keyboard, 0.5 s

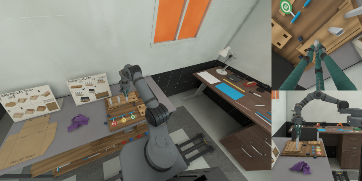R -104 783 657, 0 100 0, -93 0 -35, 17. Base. Camera 921, 0 73 68, 100 0 0

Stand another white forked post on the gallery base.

> f2 l1 z16
